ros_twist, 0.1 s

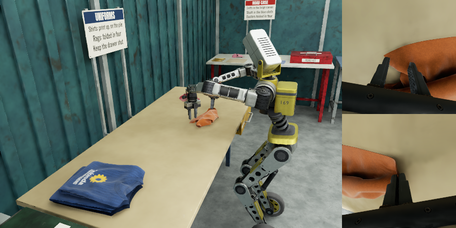R 458 -233 855, -1 42 -91, 1 -91 -42, 3. L 531 6 862, 0 0 -100, -61 -79 0, 36. Base. Camera -102 1711 1620, 40 -84 -37, -91 -41 -5

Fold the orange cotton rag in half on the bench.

right_twist: {linear: {x: 0.000, y: 0.000, z: 0.000}, angular: {x: 0.00, y: 0.00, z: 0.00}}
right_gripper: {position: 0.005}
left_twist: {linear: {x: 0.000, y: 0.001, z: -0.089}, angular: {x: 0.00, y: 0.00, z: 0.00}}
left_gripper: {position: 0.036}
cmd_vel: {linear: {x: 0.000, y: 0.000}, angular: {z: 0.00}}
